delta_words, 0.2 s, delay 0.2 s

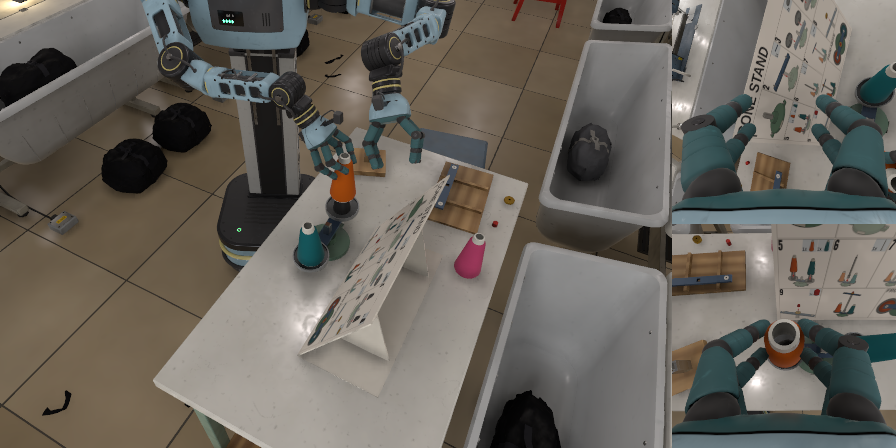R 41 743 855, 60 74 -31, -45 0 -89, 26, tips 18 -21 131, 19 21 131, -19 26 131, -19 -26 131. L 146 631 752, 16 73 -66, -90 38 20, 66, tips 19 41 131, 19 -41 131, -19 -41 131, -19 41 131. Base. Camera 942, 2 74 67, 100 -3 0

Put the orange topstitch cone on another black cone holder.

R left 1 down 34 tipaway 0 close 15t500512496i502481493m502478493r502522492 L right 0 tipaway 0 open 1t500500500i500500500m500500500r500501500 B500500500
